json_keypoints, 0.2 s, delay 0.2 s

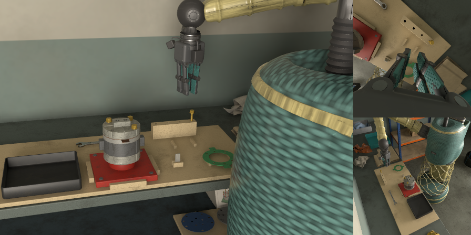R 649 -269 209, 2 0 -100, -14 -99 -1, 19. Base. Camera -247 658 642, 66 -65 -38, -69 -72 3
{"arm": {"points": [646.7, -269.9, 329.1, 651.3, -250.0, 209.2, 645.8, -288.9, 209.0]}, "base": [0.0, 0.0, 0.000]}

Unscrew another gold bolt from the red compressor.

{"arm": {"points": [623.0, -155.0, 334.7, 633.2, -137.3, 214.8, 613.8, -171.3, 214.6]}}
